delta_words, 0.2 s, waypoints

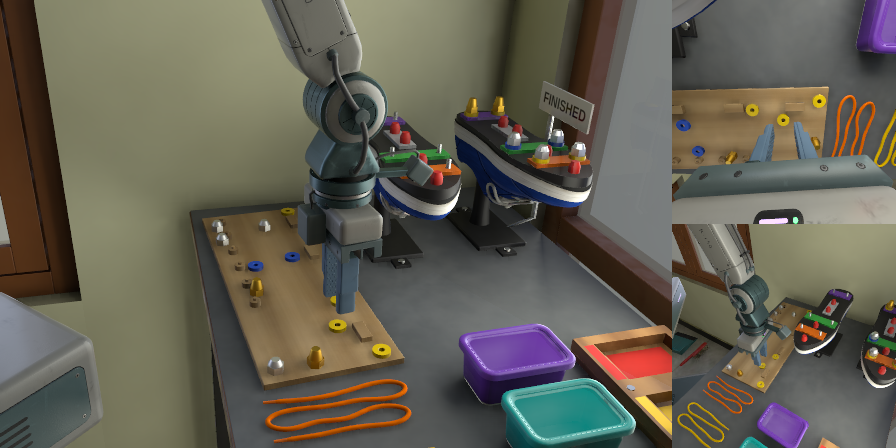R 17 414 655, 1 100 0, 39 0 -92, 28. Base. Camera 1229, 1 44 90, 100 -3 0

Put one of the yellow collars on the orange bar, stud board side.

R down 5 tipaway 0 B500500500
